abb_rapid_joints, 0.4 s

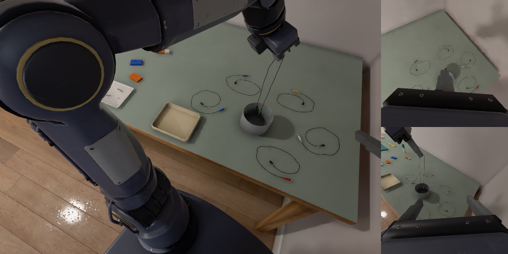R joints -7 -16 -1 119 29 34 101, 417 -143 289, 66 56 -50, 74 -61 29, 110. L joints 98 -15 108 94 8 50 157, 496 115 280, 52 -27 -81, -46 -89 -1, 0. Torso joints 383. Camera 28 41 604, 44 32 -84, 59 -81 0
T_ROB_R: MoveAbsJ [-7.5,-16.1,-0.7,119.0,28.6,34.2,100.9], vmax, fine, tool0;
T_ROB_R: g_MoveTo 110.0;
T_ROB_L: MoveAbsJ [98.3,-15.3,107.6,94.2,7.9,50.4,157.1], vmax, fine, tool0;
T_ROB_L: g_MoveTo 0.0;
Set_torso [383.2];

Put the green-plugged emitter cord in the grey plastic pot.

T_ROB_R: MoveAbsJ [-7.5,-16.1,-0.9,119.0,28.8,34.2,100.6], vmax, fine, tool0;
T_ROB_L: MoveAbsJ [98.6,-21.4,106.6,100.4,13.5,48.2,154.6], vmax, fine, tool0;
T_ROB_L: g_MoveTo 0.1;
